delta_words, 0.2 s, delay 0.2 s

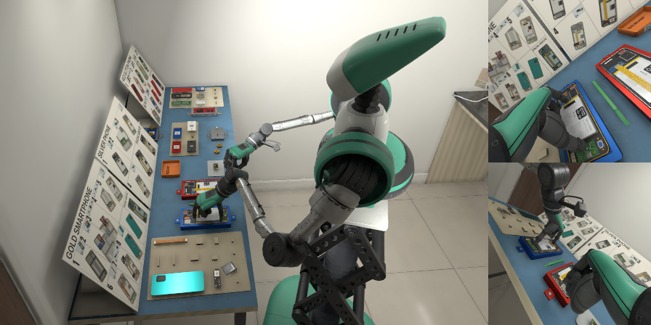R -29 1017 1227, -34 90 -27, -72 -44 -54, 0, tips 21 44 80, 17 47 124, 6 44 74, -10 40 66, -22 39 59. L -114 1059 1043, 0 100 3, 100 0 10, 56, tips 16 1 125, 15 -94 126, 6 -45 63, -10 -42 56, -22 -42 51. Base. Camera 1941, 1 62 79, 100 -2 0

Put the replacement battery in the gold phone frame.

R right 0t500500500i500500500m500500500r500500500l500500500 L right 0 tipaway 0 close 3t500500500i500500500m500500500r500499500l501501501 B500500500
